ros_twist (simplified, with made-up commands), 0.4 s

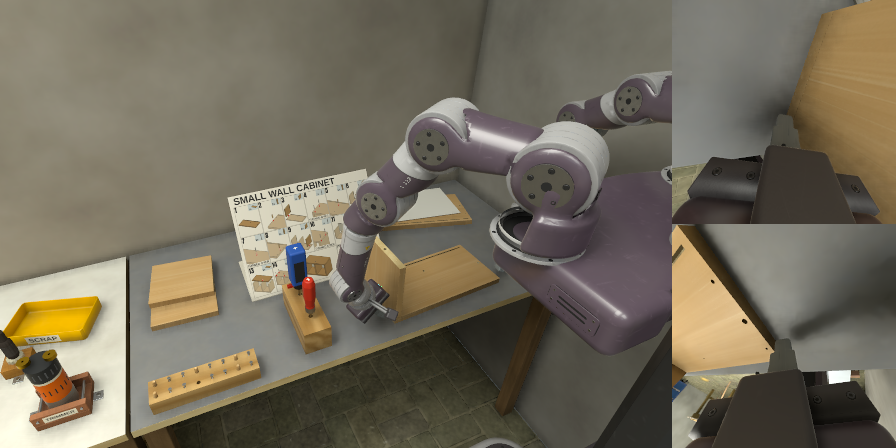R 416 -168 831, -13 32 -94, -25 -93 -28, 0. L 396 245 832, 21 -53 -82, 17 -80 57, 0. Base. Camera -280 644 1659, 76 -31 -57, -39 -92 -2

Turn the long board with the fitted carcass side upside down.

right_twist: {linear: {x: 0.000, y: 0.006, z: -0.017}, angular: {x: 0.00, y: 0.00, z: 0.00}}
right_gripper: {position: 0.000}
left_twist: {linear: {x: 0.000, y: -0.007, z: -0.018}, angular: {x: 0.00, y: 0.00, z: 0.00}}
left_gripper: {position: 0.000}
cmd_vel: {linear: {x: 0.000, y: 0.000}, angular: {z: 0.000}}
